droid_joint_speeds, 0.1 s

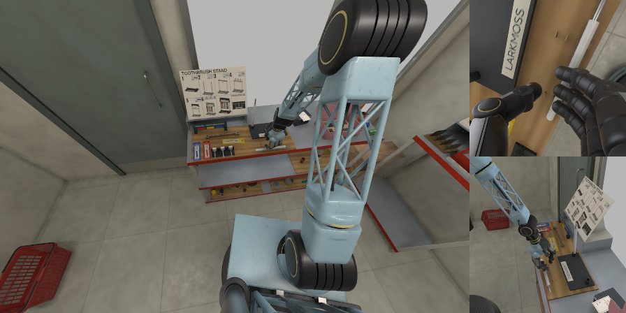R joints -6 34 1 119 10 10 144, 697 83 77, 28 7 -96, -80 -53 -28, 16, tips 0 -21 176, 30 19 178, 0 19 178, -30 19 178. Torso joints 544. Base. Camera 11 213 845, 57 8 -82, 14 -99 0

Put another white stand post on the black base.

[-0.32, 0.22, -0.43, -0.37, 0.10, 0.91, 0.60, 0.90, 0.000, 0.000, 0.000, 0.000, 0.000, 0.000, 0.000, 0.000, 0.000, 0.000, 0.000, 0.000, 0.000, 0.000, 0.000, 0.00]
